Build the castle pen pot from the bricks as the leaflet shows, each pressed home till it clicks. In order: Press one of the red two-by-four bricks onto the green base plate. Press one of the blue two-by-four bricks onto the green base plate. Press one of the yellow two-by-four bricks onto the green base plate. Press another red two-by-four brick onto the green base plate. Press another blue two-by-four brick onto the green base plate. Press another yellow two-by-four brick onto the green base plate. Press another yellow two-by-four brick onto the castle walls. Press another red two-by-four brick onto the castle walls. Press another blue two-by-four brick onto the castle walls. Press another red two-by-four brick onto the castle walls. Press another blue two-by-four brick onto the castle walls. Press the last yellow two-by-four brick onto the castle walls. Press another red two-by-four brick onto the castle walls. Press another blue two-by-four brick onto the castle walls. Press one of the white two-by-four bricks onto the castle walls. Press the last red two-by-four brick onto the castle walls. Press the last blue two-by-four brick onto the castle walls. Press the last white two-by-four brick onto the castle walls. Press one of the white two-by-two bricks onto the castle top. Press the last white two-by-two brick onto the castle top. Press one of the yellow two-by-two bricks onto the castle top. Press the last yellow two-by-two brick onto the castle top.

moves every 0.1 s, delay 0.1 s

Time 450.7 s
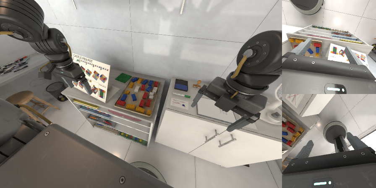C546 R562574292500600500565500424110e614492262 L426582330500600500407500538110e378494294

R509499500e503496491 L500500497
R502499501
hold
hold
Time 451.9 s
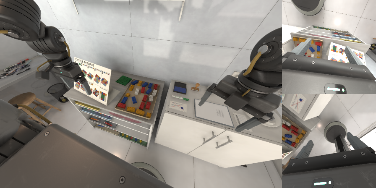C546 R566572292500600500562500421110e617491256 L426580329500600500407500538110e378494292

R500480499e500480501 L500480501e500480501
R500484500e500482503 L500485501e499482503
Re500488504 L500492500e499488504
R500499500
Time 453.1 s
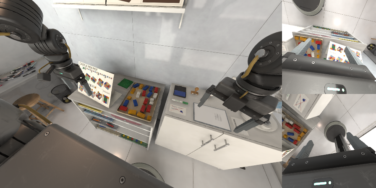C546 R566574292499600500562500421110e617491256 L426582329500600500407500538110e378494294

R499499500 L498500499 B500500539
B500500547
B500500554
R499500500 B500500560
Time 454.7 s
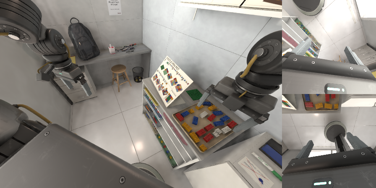C546 R566574292500600500562500421110e618491254 L426582329500600500407500538110e379494295

L501500500 B500500555
B500500547
B500500540
L501499500 B500500532
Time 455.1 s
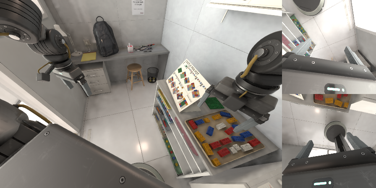C546 R566574292500600500562500421110e618491255 L426582329500600500407500538110e378494295

R501500499 B500500522
L501500500 B500500513
L502500500 B502500505
B509500500
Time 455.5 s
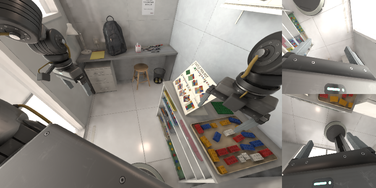C546 R566574292500600500562500421110e617491257 L426582329500600500407500538110e378494293

B522500499
B536500499
R502502505499500500500 B547500499
B555500499
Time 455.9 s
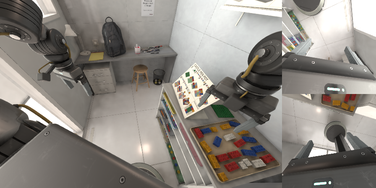C546 R566574292500600501562501421110e617491256 L426581329500600500407500538110e377494292

R502501503 B559500499
B560500500
B556500500
B551500500
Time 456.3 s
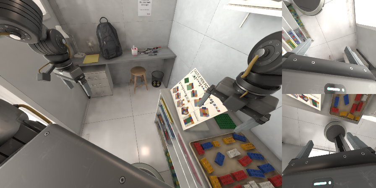C546 R566574292500600500562500421110e615491253 L426582329500600500407500538110e376494290

B542500500
B529500500
B516500499
B504500498
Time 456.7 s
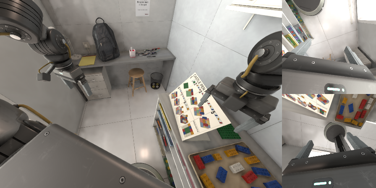C547 R566574292500600499562500421110e616490254 L426582329500600499407500538110e377493290

B499500493
B499500486
B500500478
L503501504 B500500472
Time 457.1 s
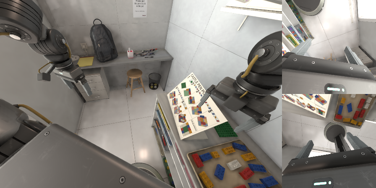C546 R566574292500600500562500421110e617491259 L426582329500600500407500538110e377494293

B500500465
B500500459
R500499497 B500500452
R500499498500501500500 B500500447
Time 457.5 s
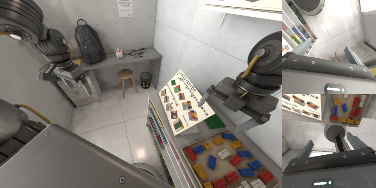C546 R566574292500600500562500421110e616491259 L426582329500600500407500538110e376493291

R501500500 B500500441
L501500501 B500500436
B500500432
L501499499 B500500428
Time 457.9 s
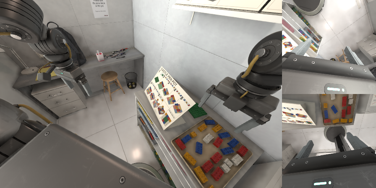C546 R566574292500600500561500421110e616491260 L426582329500600500407500538110e376493290

L501499499 B500500424
B500500421
B500500419
B500500419
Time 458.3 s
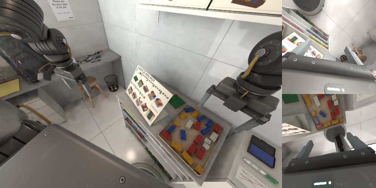C546 R566574292500600500561500421110e616491260 L426582329500600500407500538110e376493290

R500500499 B500500418
B500500416
B500500418
B500500419
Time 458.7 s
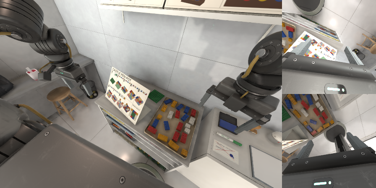C546 R566574292500600500561500421110e616491260 L426582329500600500407500538110e376493290

B500500420
B500500423
B500500425
B500500430
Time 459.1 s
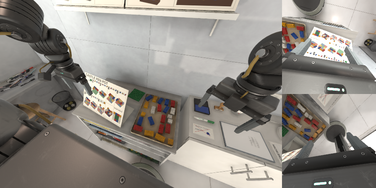C546 R566574292500600500561500421110e616491260 L426582329500600500407500538110e376493290

B500500434
B500500439
B500500443
B500500448
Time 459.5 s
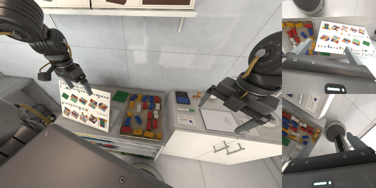C546 R566574292500600500561500421110e616491259 L426582329500600500407500538110e376493291

B500500456
L499500499 B500500461
B500500468
R499500500 B500500475
